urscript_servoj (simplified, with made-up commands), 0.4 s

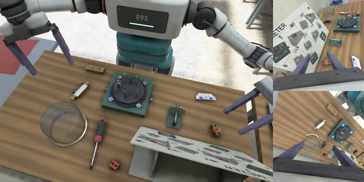R joints 93 61 -53 107 -73 108 29, 421 -263 1125, 18 27 -94, -41 90 18, 128. L joints 12 62 25 101 -79 98 -54, 439 396 1035, 41 -59 -69, -89 -43 -16, 74. Torso joints 338. Base. Camera 747 111 1586, -53 -11 -84, -22 97 1
right: servoj([1.6313, 1.0730, -0.9318, 1.8659, -1.2690, 1.8833, 0.5068])
right: rq_move(0)
left: servoj([0.2143, 1.0817, 0.4422, 1.7548, -1.3760, 1.7168, -0.9472])
left: rq_move(107)
set_torso([0.338])
set_base([0.000, 0.000, 0.0000])

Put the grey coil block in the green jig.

right: servoj([1.6269, 1.1500, -1.0252, 2.1196, -1.5202, 1.8536, 0.9865])
left: servoj([0.4337, 1.2264, -0.0760, 1.7638, -1.4836, 1.7268, -0.8809])
set_torso([0.339])
set_base([0.000, 0.000, 0.0001])
